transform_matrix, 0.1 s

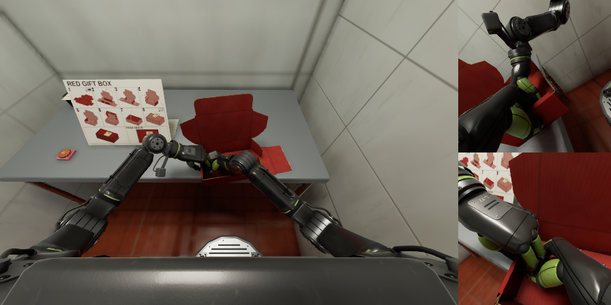R 428 90 822, -19 56 -81, 98 17 -11, 3, tips 15 37 125, 24 55 125, 7 56 125, -10 41 66, -21 39 60. L 426 109 844, 5 -17 -98, -12 98 -18, 10, tips 15 -31 125, 23 -58 124, 6 -53 123, -10 -44 55, -22 -42 51. Base. Head 0 54. Camera 94 1 1406, 59 0 -80, 0 -100 0
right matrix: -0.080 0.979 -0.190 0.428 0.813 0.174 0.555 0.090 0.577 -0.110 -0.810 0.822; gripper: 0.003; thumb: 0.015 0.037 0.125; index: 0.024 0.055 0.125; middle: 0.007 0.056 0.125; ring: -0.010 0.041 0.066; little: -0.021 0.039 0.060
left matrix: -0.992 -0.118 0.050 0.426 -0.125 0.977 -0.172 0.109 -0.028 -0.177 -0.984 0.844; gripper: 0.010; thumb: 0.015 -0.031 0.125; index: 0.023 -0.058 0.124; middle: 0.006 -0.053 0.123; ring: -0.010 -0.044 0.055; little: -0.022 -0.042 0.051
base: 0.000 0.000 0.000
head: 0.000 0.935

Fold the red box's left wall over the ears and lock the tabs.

right matrix: -0.086 0.977 -0.195 0.424 0.808 0.183 0.560 0.093 0.583 -0.110 -0.805 0.823; index: 0.023 0.055 0.125; ring: -0.010 0.041 0.065
left matrix: -0.992 -0.127 0.016 0.423 -0.127 0.975 -0.179 0.108 0.008 -0.180 -0.984 0.826; gripper: 0.000; thumb: 0.016 -0.043 0.120; index: 0.023 -0.059 0.124; middle: 0.006 -0.054 0.123; ring: -0.011 -0.043 0.056; little: -0.021 -0.041 0.051
